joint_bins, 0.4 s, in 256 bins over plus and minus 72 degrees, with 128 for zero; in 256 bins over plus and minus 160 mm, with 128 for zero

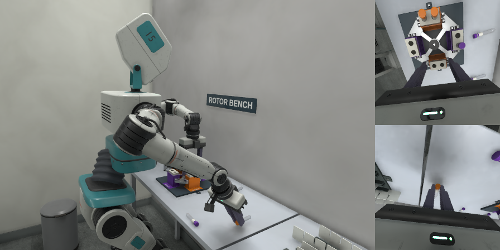R joints 83 125 -118 125 -100 28 -11, 290 -488 729, 54 9 -83, -16 99 0, 15. L joints 88 -7 -95 94 -92 86 11, 318 -115 794, 0 0 -100, 100 0 0, 72. Torso joints 262. Base. Camera -306 -1068 1232, 52 84 -18, 85 -52 3

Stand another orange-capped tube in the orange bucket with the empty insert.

132 106 151 145 123 182 175 23 131 154 133 157 131 132 122 144 131 128 128 128
